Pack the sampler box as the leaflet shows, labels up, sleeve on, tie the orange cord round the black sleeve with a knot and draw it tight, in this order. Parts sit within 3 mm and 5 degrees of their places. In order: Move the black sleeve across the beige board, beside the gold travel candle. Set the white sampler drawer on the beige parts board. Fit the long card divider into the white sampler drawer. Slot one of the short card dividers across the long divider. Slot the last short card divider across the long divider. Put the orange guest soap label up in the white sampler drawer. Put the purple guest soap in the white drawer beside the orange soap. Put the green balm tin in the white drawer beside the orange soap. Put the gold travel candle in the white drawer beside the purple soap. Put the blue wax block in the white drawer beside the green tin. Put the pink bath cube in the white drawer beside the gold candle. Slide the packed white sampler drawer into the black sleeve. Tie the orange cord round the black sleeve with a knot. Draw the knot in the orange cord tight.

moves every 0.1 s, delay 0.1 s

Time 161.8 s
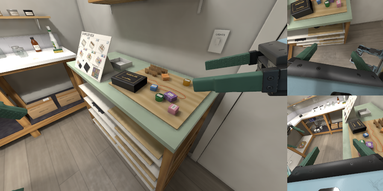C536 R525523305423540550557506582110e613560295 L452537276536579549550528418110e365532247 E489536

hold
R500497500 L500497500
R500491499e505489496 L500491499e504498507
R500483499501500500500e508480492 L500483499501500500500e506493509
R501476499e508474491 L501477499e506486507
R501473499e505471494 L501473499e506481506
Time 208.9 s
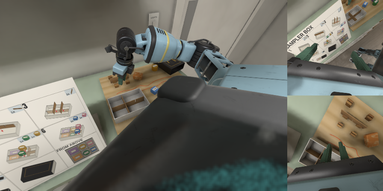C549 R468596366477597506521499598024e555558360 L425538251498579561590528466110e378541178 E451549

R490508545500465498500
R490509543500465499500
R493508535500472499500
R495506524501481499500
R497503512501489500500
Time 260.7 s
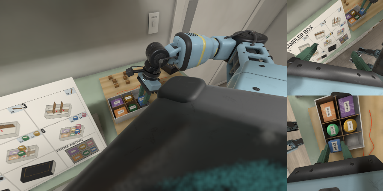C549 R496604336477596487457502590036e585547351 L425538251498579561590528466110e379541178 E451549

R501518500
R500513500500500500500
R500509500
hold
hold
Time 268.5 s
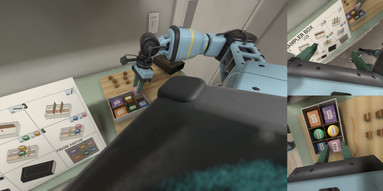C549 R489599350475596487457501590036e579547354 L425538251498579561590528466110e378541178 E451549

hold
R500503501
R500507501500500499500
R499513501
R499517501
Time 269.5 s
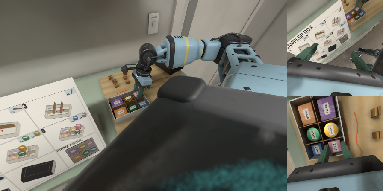C549 R488610350476596487456502590036e578550354 L425538251498579561590528466110e378541178 E451549

hold
R500501500
hold
R500501500499500500510
R500501500499500499503
hold
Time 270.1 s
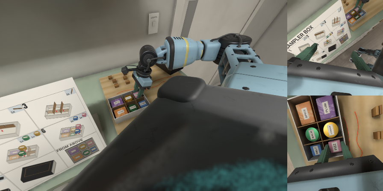C549 R488610350476596487456502590042e578550354 L425538251498579561590528466110e378541178 E451549

R500499500
R500497500500500500500
R500493500
R500491500
R500490500
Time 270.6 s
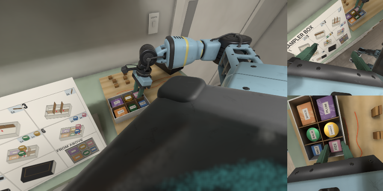C549 R488608350476596487457502590039e578549354 L425538251498579561590528466110e378541178 E451549

R500491500
R500493500
R500495500
hold
hold
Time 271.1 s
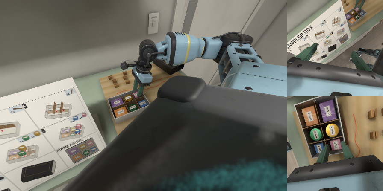C549 R488605350476596487457502590039e578549354 L425538251498579561590528466110e378541178 E451549

R500500500
hold
R500499500 L500502501500500500460
R500492500 L499509504498503500460
R498484502500502501500 L498519509495506500460
R490479509501508504500 L496533515491509500460
R480477518502514507487 L495541519489511500460
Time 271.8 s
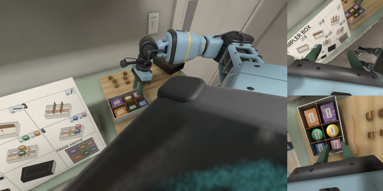C549 R487600351475596487459501591039e578547354 L424544254502582557588526460068e378546181 E451549

R469481529502522511500 L496537517491510500460
R460486537503528515500 L497525512494507500467
R458489540503531517500e487500505 L499513506
R460489538503530517500
R469491530503524513500 L500500499500500501500
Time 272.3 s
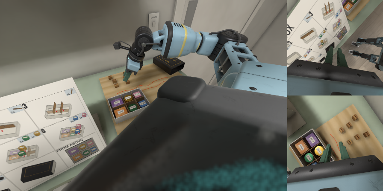C549 R469592369452587510506492600026e571548357 L422558260508589545582520446014e379553185 E451549

R478495521502517509500
R488497511501509505500
hold
hold
hold
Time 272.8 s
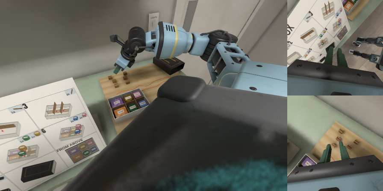C549 R461589376446581522528492596026e567549358 L422558260508589545581521446014e379553185 E451549

hold
hold
B499498499
B497494498
B495489496
R502500501 B493484494
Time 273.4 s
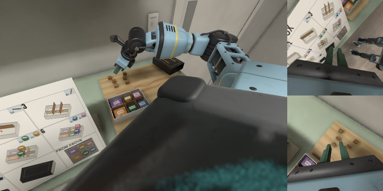C549 R461590376446581523527492596026e569549359 L422558260508589545581520446014e380553186 E451549

B491479492
L501500501 B489476491
B488473490
B486470489
B485467488
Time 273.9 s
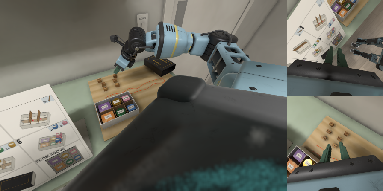C549 R461590376446581523527492596026e570549359 L422558260508589545581520446014e381553187 E451549

B484466487
B484464486
B483463486
B483462486
B483463486
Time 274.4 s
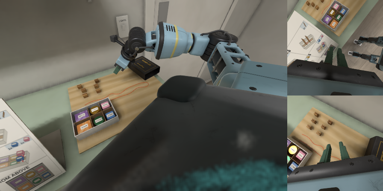C549 R461590376446581522527492596026e570549359 L422558260508589545581520446014e381553187 E451549

B483464486
B484465486
B485467487
B486470489
B488473490
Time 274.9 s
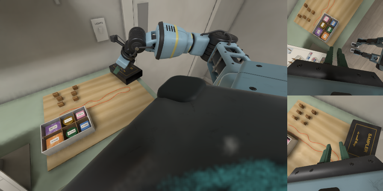C549 R461590376445581522527492596026e569549358 L422558260508589545581521446014e380553186 E451549

B490477491
B491480492
B493484494
B495488496
B497493498
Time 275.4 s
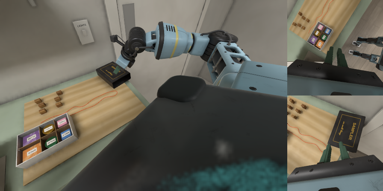C549 R461590376445581522527492596026e568549358 L422558260508589545581521446014e379553186 E451549

hold
hold
hold
hold
hold
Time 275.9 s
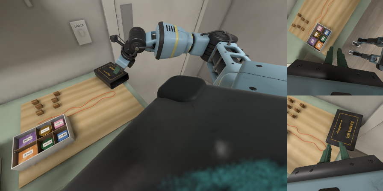C549 R461590376446581522527492596026e568549358 L422558260508589545581521446014e379553186 E451549

E503500
E521499
E551497
E582495
E601494
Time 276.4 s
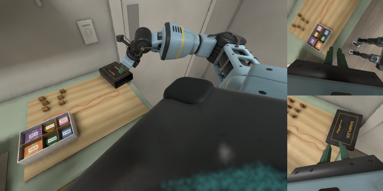C548 R478590379449581529539492592026e582549349 L426558269513589544574521436014e373553200 E458549

E599494
E576496
hold
hold
hold
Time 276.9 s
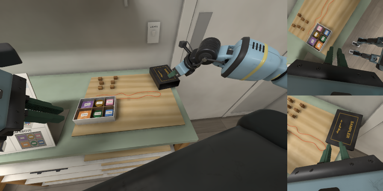C547 R538590374465581547573492568026e620549304 L445559294530589535542521412014e369553253 E482547

hold
hold
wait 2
R508504500502506502500 L500506504499501501500
R518509499504513505500 L499514509497503502500
R531516497507521508500 L499523516496506503500
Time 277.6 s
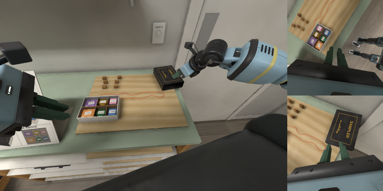C547 R542591374467579551578492562026e624550299 L446561296530590533540520410014e370555255 E482547

R539521497510526510500 L498530521494508503500
R536524498510525510500 L498536524493509504500
R528524501508520508500 L497538526493509505500
R516520504504512505500 L497538527493510505500
R505515504502505502500 L497538527493510505500
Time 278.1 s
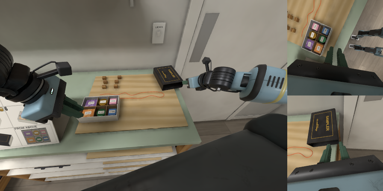C547 R559603373481565573597499526026e631552289 L444579309527595517524510403014e376563260 E482547

R501508503 L497537525494509505500
R500503501 L497534523494508504500
L498525518496506503500
L499516512498504502500
L499508506499502501500
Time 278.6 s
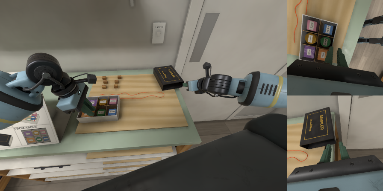C547 R559606374482564574597500524026e630553289 L443596320521598502508501400014e383568266 E482547

hold
hold
hold
hold
R499503504
R499506508
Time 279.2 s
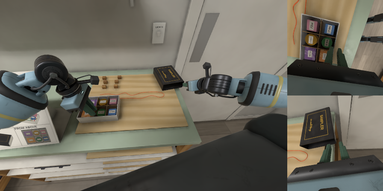C547 R559606374482564574597500524026e630553290 L443597321521598501507500400014e383568266 E482547

R498509512
R497511515
R496512515
R496511513
R497510512
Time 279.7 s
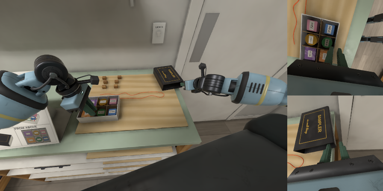C547 R558611381482564574597500524026e626557295 L443597321521598502507500400014e383568266 E482547

R498510511
R498508509
R498505506e496500505
hold
hold
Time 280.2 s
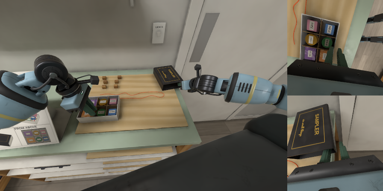C547 R557615386482564574597500524026e623558298 L443597321521598502507500400014e383568266 E482547

hold
R500501500500500500474
hold
R500500500
hold
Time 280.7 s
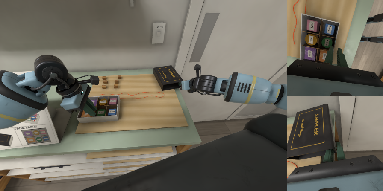C547 R557616386482564574597500524002e623559298 L443597321521598502507500400014e383568266 E482547

hold
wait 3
L499505500
L499511500500499500500
L498518500
L498521500500499501500
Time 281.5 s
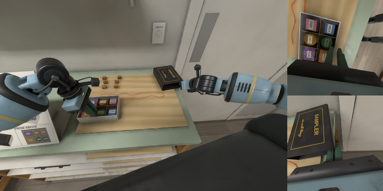C547 R557615386482564574597500524002e623559298 L442602321521598502508500400014e383570265 E482547

L499519501
L500516501500499500500
L500511500
L500507499
L500504500
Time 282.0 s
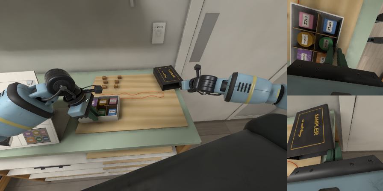C547 R557615386482564574597500524002e623559298 L442609322520598502509500400014e383573263 E482547

hold
L500500500
hold
L500500500500500500486
hold
hold
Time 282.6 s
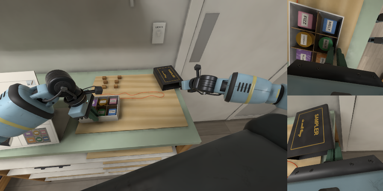C547 R557615386482564574597500524002e623559298 L442610322520598502509500400003e383573263 E482547

hold
hold
hold
R500494500 L500494500501500500500
R500486500500499500500 L500487500
R499474499500495500500 L501477501503500500500
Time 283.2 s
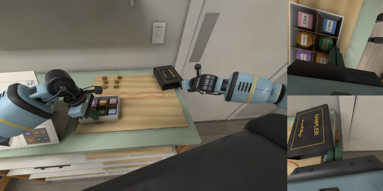C547 R557613386482565574597500524002e624558297 L442607321520598502509500400002e383572263 E482547

R497467498500490501500 L502471501504500500500
R493466498500483501500 L505471503503499500500
R489469498500478500500 L508475505502499500500
R486472497501475500500e504485497 L510477507502499500500
R482476496501474500500e501489500 L511478507
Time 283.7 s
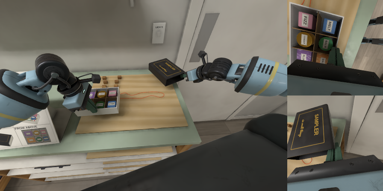C547 R552596385458565564584500555002e627550294 L445594323520598505511503401002e384566268 E482547

R479477495500474501500 L512479507501499500500e509485512
R477479494500473501500 L513478509501498500500e507477512
R476481493500472500500 L515481510501498500500e509480513
R475482492501470500500 L517480511502498500500e514484514
R473488491500467500500 L520482512502498500500e518487515
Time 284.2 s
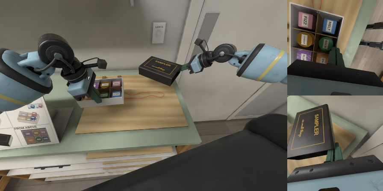C547 R540585381432565534545500589002e623549300 L453583328520598506514504401002e390557275 E482547

R473494490500466501500 L519484512501498500500
R473498490500466501500 L515488510501498500500
R477499491501469501500 L510492507
R483500493501477500500
R489500495500486500500
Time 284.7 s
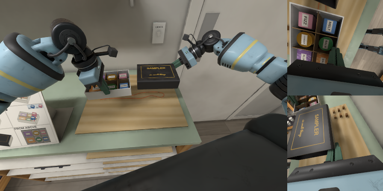C547 R527584377424564492489500599002e607553314 L460578333520598507516504401002e397553280 E482547

R495499497500494500500
hold
R501500500
L500498500
hold
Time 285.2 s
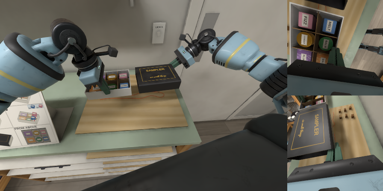C547 R526584376424564488484500599002e605553316 L460578333520598507516504401002e397553280 E482547

hold
hold
R499500500 L499498500
hold
R500500500
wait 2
R500498500500499499500
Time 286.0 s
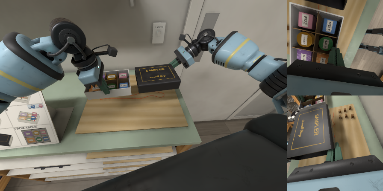C547 R526584377424564488484500599002e605553316 L460578333520598507516504401002e397553280 E482547

R499496500500499498500
R496492500501499496500
R495489501501498494500
R494489500501498494500
R493492500501499495500
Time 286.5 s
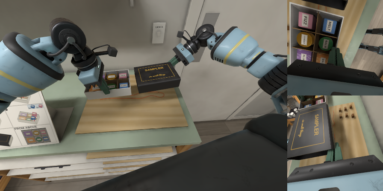C547 R524580377430570487481500598002e601549318 L460578333520598507516504401002e397553280 E482547

R493496499
R492498498
R493500498500500500500
R495500499
hold
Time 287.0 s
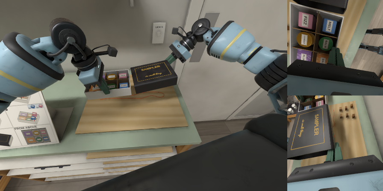C547 R520579376433573487481499598002e599548320 L460578333520598507516504401002e397553280 E482547

hold
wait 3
R499500499
R497500499
R496500498
R495500498
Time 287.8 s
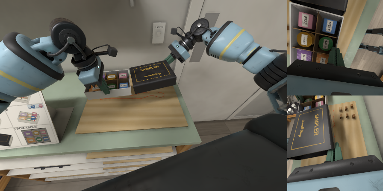C547 R519579376433573487481499598002e599548320 L460578333520598507516504401002e397553280 E482547

R497501498
R499503497
R500503497500500501500
R500503497500500502500
R500504497499500502500
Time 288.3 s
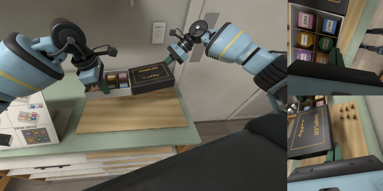C547 R518580375432572487481499598002e600549319 L460578333520598507517504401002e397553280 E482547

R499505498499501503500
R499505498499501503500
R499504498499501503500
R499504498500501503500
R499504498500501503500
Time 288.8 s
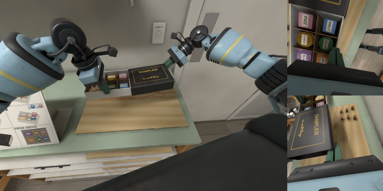C547 R518583374428568488483499598002e602552318 L460578333520598507516504401002e397553280 E482547

R499503498500501503500
R498503499500501502500e503500498
R497502499e501500499
R495501499500501501500
R495501499
